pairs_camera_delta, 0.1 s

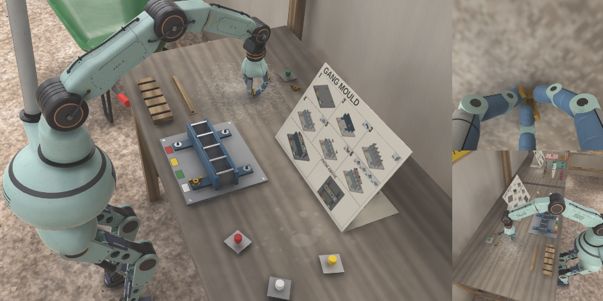R 100 -215 1713, 0 72 70, 61 55 -57, 10, tips 0 -11 146, 13 8 146, -11 6 146. Base. Camera 1076, 0 -71 -70

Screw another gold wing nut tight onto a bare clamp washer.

position x=-18 y=+11 z=-25 rotation rx=+0.0 ry=+0.3 rz=+0.3 grip=-10 thumb thumb_x=+0 thumb_y=+12 thumb_z=-6 index index_x=-16 index_y=-9 index_z=-10 middle middle_x=+16 middle_y=-8 middle_z=-9 | base forward=+0 left=+0 turn_left=+0.0
